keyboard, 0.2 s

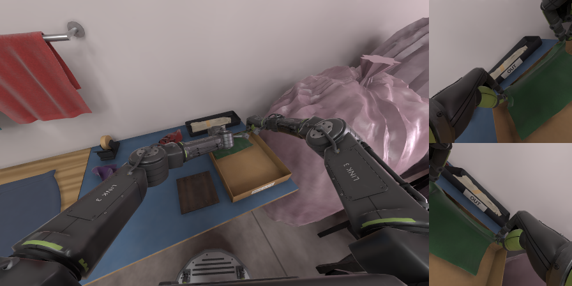R 199 560 640, -12 95 28, -49 -30 82, 0, tips 12 41 125, 17 50 125, 6 45 63, -10 43 56, -22 42 51. L 15 558 559, -11 95 28, 19 30 -94, 0, tips 18 -39 125, 17 -51 126, 6 -45 63, -10 -43 56, -22 -42 51. Base. Head -3 46. Camera 1423, 0 72 69, 100 0 0

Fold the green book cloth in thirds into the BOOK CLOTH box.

R> d1 f3 s4 e1 L> d1 f3 s4 i1 e1
